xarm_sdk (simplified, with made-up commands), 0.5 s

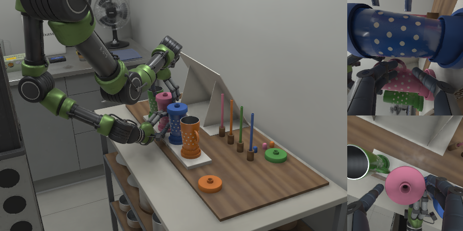R 508 231 1079, 16 7 -98, 48 -88 1, 90, tips 0 -54 145, 12 53 147, -12 53 147. L 490 174 997, 93 34 14, 13 5 -99, 30, tips 0 24 146, 12 -23 147, -12 -23 147. Base. Camera -38 -1155 1698, 35 83 -43, 91 -40 -4
right.set_servo_cartesian([507.9, 230.9, 1079.3, 179.2, -10.0, 28.5])
right.set_gripper_position(609)
right.move_thumb(0.0, -54.3, 145.1)
right.move_index(11.5, 53.4, 146.9)
right.move_middle(-11.5, 52.9, 147.0)
left.set_servo_cartesian([490.1, 174.1, 996.9, -82.0, 0.1, -70.2])
left.set_gripper_position(200)
left.move_thumb(0.0, 23.7, 145.6)
left.move_index(11.5, -23.3, 146.5)
left.move_middle(-11.5, -22.9, 146.9)
base.move(0.0, 0.0, 0.0)

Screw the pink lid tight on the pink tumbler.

right.set_servo_cartesian([508.0, 232.2, 1079.5, 180.1, -9.9, 64.9])
right.set_gripper_position(523)
right.move_thumb(0.0, -46.8, 145.8)
right.move_index(11.5, 47.3, 146.8)
right.move_middle(-11.5, 46.8, 146.9)
left.set_servo_cartesian([490.0, 174.7, 996.8, -82.0, 0.1, -70.2])
left.move_thumb(0.0, 23.9, 145.6)
left.move_index(11.5, -23.1, 145.9)
left.move_middle(-11.5, -22.8, 147.0)
